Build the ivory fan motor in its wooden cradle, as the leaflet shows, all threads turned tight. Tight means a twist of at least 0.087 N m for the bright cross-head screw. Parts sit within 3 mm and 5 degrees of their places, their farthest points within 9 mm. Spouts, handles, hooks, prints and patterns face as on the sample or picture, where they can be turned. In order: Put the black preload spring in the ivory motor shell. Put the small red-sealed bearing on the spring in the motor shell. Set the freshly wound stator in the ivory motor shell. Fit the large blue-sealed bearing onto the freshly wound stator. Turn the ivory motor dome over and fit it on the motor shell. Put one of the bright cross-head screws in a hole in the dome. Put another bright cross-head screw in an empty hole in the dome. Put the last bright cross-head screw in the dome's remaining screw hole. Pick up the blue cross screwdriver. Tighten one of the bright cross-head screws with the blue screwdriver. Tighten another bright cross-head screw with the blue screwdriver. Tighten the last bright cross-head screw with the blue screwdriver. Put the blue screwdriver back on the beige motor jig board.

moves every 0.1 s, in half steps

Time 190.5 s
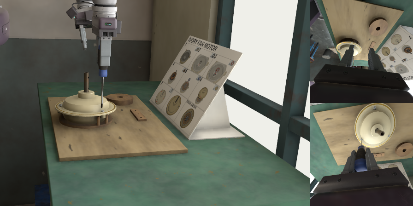C516 R466557539500600500456500590027e434442514 L450555610521589461595490529042e399455602

R499498502498390499500
R499498502498388499500
R497498500500388500500
R496498502500388500500
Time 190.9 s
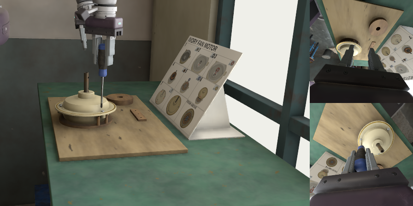C516 R466557539500600500404500528027e434442515 L450555610521589461595490529042e399455602

R496498502500388500500
R496496502501390498500
R496496499501390498500
R494498498500388497500
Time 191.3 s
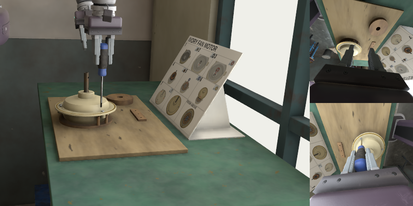C516 R465557540500600500414500449027e433442515 L450555610521589461595490529042e399455602

R493498499498388499500
R493498499500392500500
R496498499500412500500
R497498497500436500500
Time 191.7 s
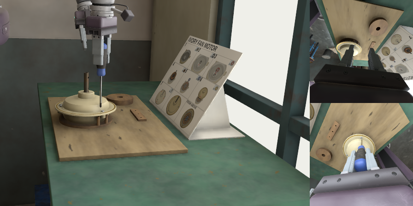C516 R465557540500600500469500405027e433441515 L450555610521589461595490529042e399455602

R497498497500466500500
hold
hold
R505502497
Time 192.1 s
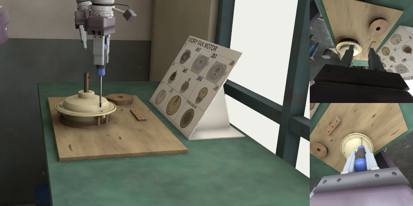C516 R464557540500600500478500402027e433441515 L450555610521589461595490529042e399455602

R511506496501504498500
R508510497501506498500
R503512497500512500500
R500510497500530500500
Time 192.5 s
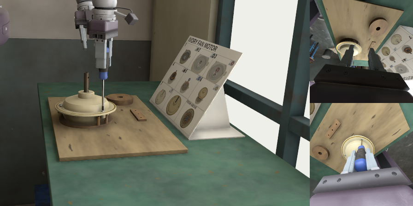C516 R466559539500600500471500404027e435443515 L450555610521589461595490529042e399455602

R500506497500552500500
R501502498500582500500
R503502497500608500500
R501502496500620500500
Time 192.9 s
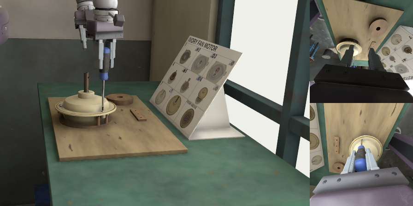C516 R467560539500600500418500442027e435444516 L450555610521589461595490529042e399455602

R501502496500622500500
R500502494500620500500
R500502494500620500500
R498502493500620500500
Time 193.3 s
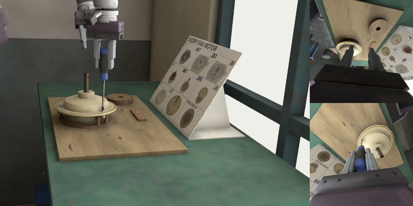C516 R467560539500600500404500527027e435444515 L450555610521589461595490529042e399455602

R498502493500622500500
R497502495500622500500
R497502495499620502500
R497502495499620502500
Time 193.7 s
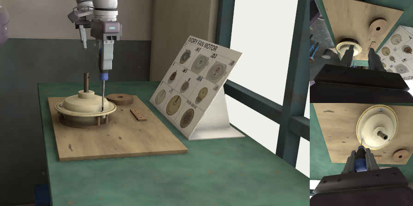C516 R467560538500600500460500592027e435444515 L450555610521589461595490529042e399455602

R495502496500622500500
R494502495500622500500
R495502496500622500500
R494502498502622501500
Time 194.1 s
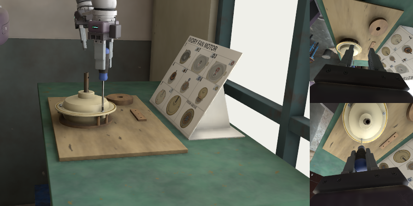C516 R466560538500600500546500589027e435443515 L450555610521589461595490529042e399455602

R496502499502616501500
R500498497500456500500
hold
hold
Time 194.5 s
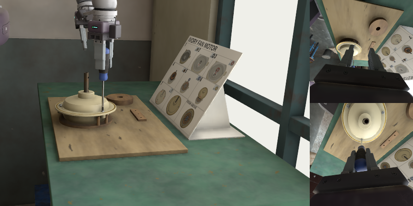C516 R466560538500600500539500592027e435443515 L450555610521589461595490529042e399455602

R498498499
hold
R498500499498502499500
R498502496498508499500
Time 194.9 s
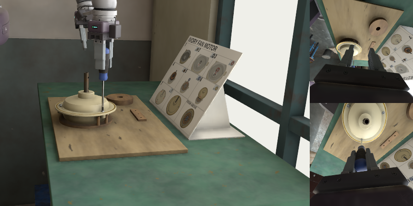C516 R466560538500600500540500592027e435443515 L450555610521589461595490529042e399455602

R498502496500516500500
R498502496500526500500
R497502497498528499500
R497502497498522499500
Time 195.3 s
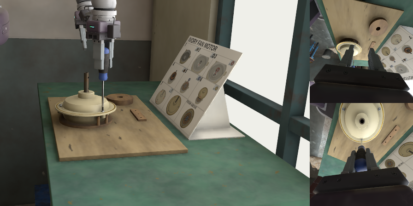C516 R466560538501600500554500584027e435443515 L450555610521589461595490529042e399455602

R498502496500514500500
hold
hold
hold
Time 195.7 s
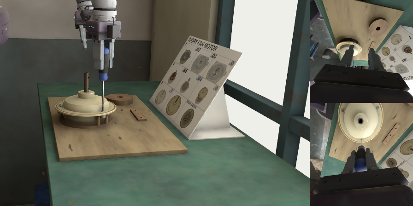C516 R466560538500600500557500582027e435443515 L450555610521589461595490529042e399455602

R500498497498492499500
R500492497498478499500
R497480497498470499500
R493472496500464500500
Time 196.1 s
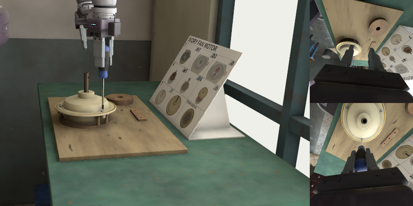C516 R466557538501600499543500590027e434442515 L450555610521589461595490529042e399455602

R485468495500438500500
R480468493500410500500
R475470495500396500500
R471472496500392500500
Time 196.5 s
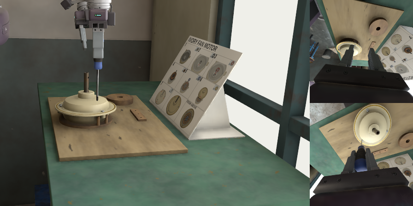C516 R462551537501600500478500598027e429437512 L450555610521589461595490529042e399455602

R469476500498390499500
R466480500498388499500
R465482501500388500500
R463486503499390502500
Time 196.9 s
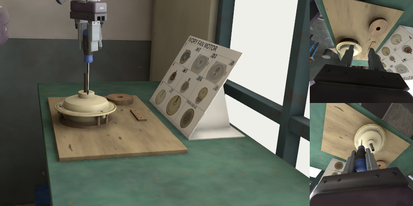C516 R455547538501600501413500550027e423433510 L450555610521589461595490529042e399455602

R462490501500390500500
R462494504500390500500
R461496506500388500500
R461500506500388500500
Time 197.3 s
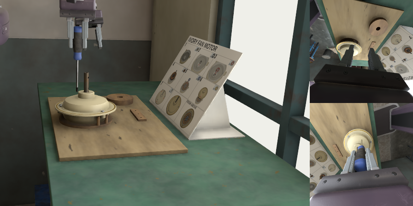C516 R447546539500600501405500470027e419431510 L450555610521589461595490529042e399455602

R461504506500390500500
R462506507500390500500
R464510508500390500500
R467512508500388500500
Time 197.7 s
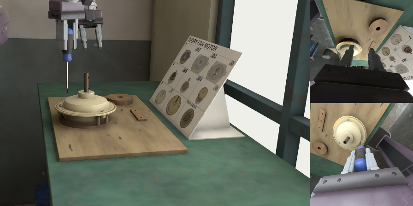C516 R439548541499600500457500410027e416431511 L450555610521589461595490529042e399455602

R467516508500388500500
R470520511501390498500
R474524512501392498500
R478522510500398500500
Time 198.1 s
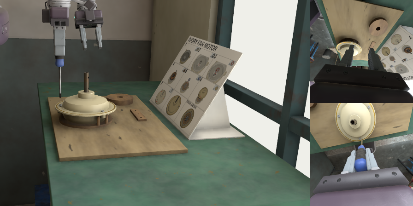C516 R433553544500600499536499407027e415433515 L450555610521589461595490529042e399455602

R485518505500420500500
R489514504502446501500
R494506500502472501500
hold
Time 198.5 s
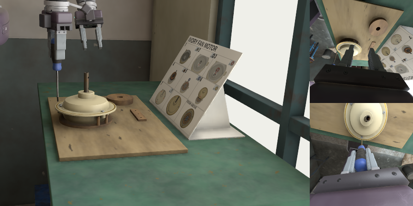C516 R432555545499600500565500424027e415435518 L450555610521589461595490529042e399455602

hold
R500502500
R503506503500504500500
R505506504
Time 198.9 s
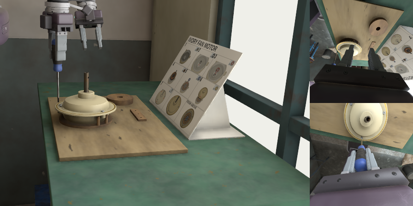C516 R432556546499600499564500423027e415436519 L450555610521589461595490529042e399455602

R504504501501504498500
R503508500501504498500
R500512497500510500500
R498510499500528500500
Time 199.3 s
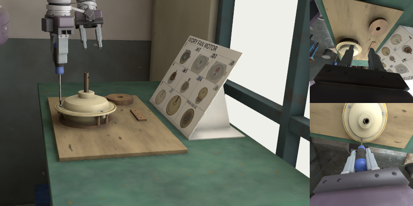C516 R433558546500600500559500419027e417438520 L450555610521589461595490529042e399455602

R497506500500550500500
R498506499502580501500
R500506500502602501500
R501506498502612501500
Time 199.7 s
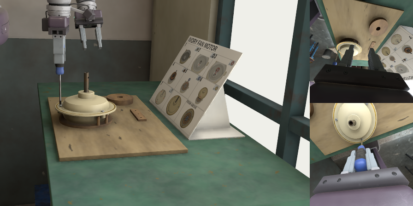C516 R433558546500600500501500400027e417438521 L450555610521589461595490529042e399455602

R501506498502614501500
R501506498502616501500
R501506498502616501500
R501506496500616500500
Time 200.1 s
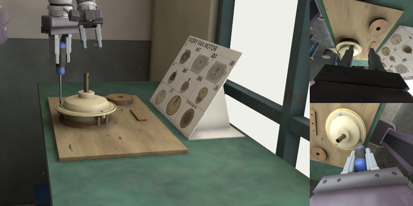C516 R434558546500600500425500434027e417438521 L450555610521589461595490529042e399455602

R501506496500614500500
R501506496500614500500
R501506496500616500500
R500506494500614500500
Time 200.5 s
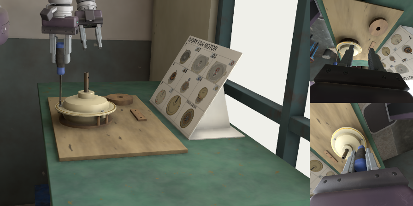C516 R434559546500600500401500512027e418438521 L450555610521589461595490529042e399455602

R498506493500614500500
R498506493500614500500
R498506493502616501500
R498506493502616501500
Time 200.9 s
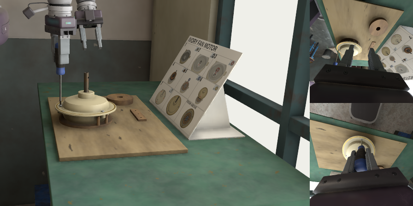C516 R434559545501600501443500582027e417438520 L450555610521589461595490529042e399455602

R497506495500616500500
R495506496499616502500
R495506496499614502500
R495506496502614501500
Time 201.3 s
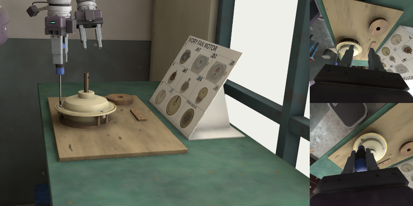C516 R434559545501600500524500597027e417438520 L450555610521589461595490529042e399455602

R495506496502614501500
R496506499502616501500
R496506499500616503500
R496506499502616501500
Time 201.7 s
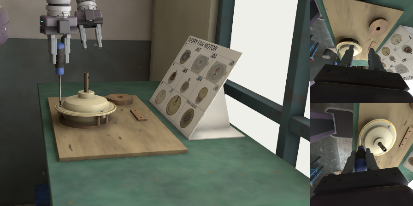C516 R433559545500600499589500546027e417438520 L450555610521589461595490529042e399455602

R496506499502612501500
R496506499502590501500
R498506499502566501500
R498506499502536501500
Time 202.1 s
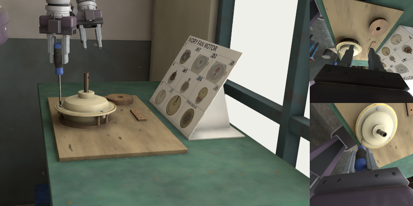C516 R433559545500600500599500488027e417438520 L450555610521589461595490529042e399455602

hold
R497506497500502500500
hold
hold
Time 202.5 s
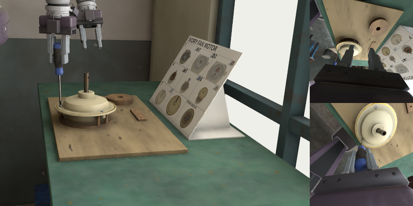C516 R433559546501600500599499486027e417437520 L450555610521589461595490529042e399455602

R498498499
R498490499500496503500
R498488496499478502500
R498490496500454500500
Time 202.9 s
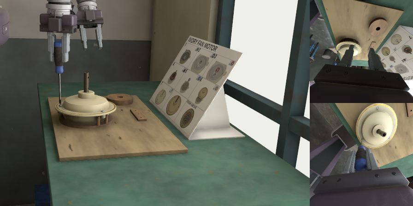C516 R433557545500600499600500497027e416437520 L450555610521589461595490529042e399455602

R497494495500424500500
R498496496500402500500
R501498496500390500500
R501498496500388500500
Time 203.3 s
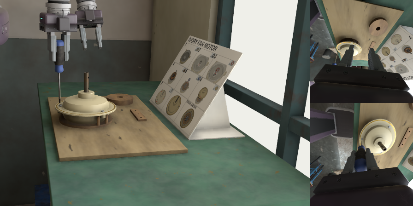C516 R433557545500600499576501564027e416436519 L450555610521589461595490529042e399455602

R500498497500388500500
R500498497501390498500
R500498497501390498500
R498498499500388500500
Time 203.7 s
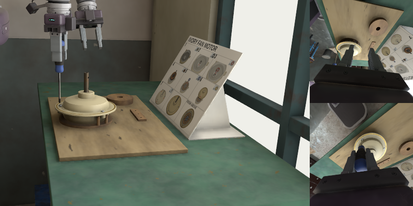C516 R434557545500600500505500600027e416436519 L450555610521589461595490529042e399455602

R500498500498388499500
R500498500498390499500
R499498502500388500500
R497496500500388500500
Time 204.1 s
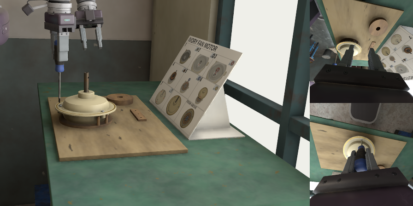C516 R434556546500600500429500571027e416436519 L450555610521589461595490529042e399455602

R497496500500390500500
R497498500500390500500
R497498500501390498500
R496498502501388498500
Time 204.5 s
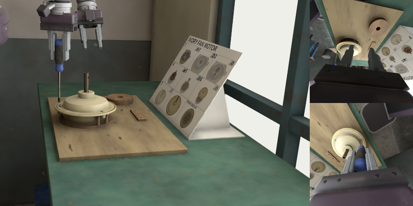C516 R433556546500600501400500497027e416436519 L450555610521589461595490529042e399455602

R494498500500388497500
R494498498498388499500
R494498498500388500500
R494498498500388500500
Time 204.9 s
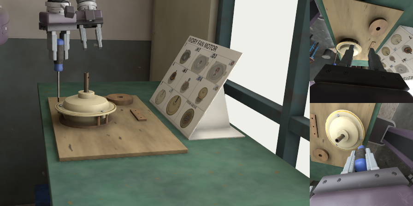C516 R433556546500600500435500424027e416436519 L450555610521589461595490529042e399455602

R494498498501390498500
R494496498501394498500
R494496498500410500500
R495498496500436500500
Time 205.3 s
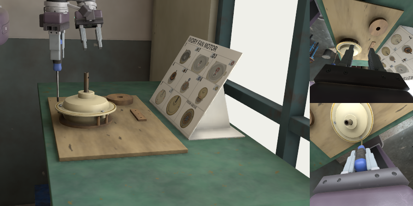C516 R432556546499600500500500400027e415436519 L450555610521589461595490529042e399455602

R497498497500466500500
R498498496500488500500
hold
hold
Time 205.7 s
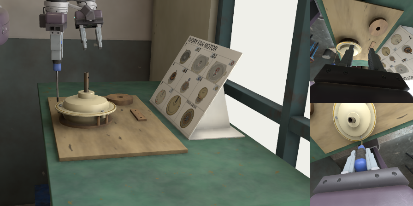C516 R432556546499600500510500401027e415436519 L450555610521589461595490529042e399455602

R506502500500502500500
R510506501500504500500
R507512501501506498500
R501512498501512498500
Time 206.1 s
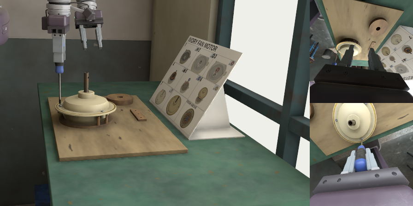C516 R433558547500600500507500400027e417437520 L450555610521589461595490529042e399455602

R500508497500530500500
R498506499500554500500
R500504500502582501500
R501504498502606501500
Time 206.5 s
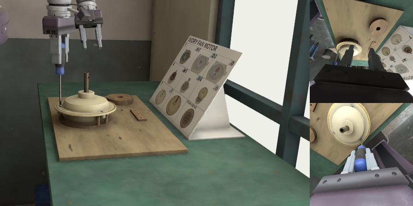C516 R434559547500600500460500408027e417438521 L450555610521589461595490529042e399455602

R503504497502618501500
R503504497502620501500
R501504496500622500500
R501504496500622500500
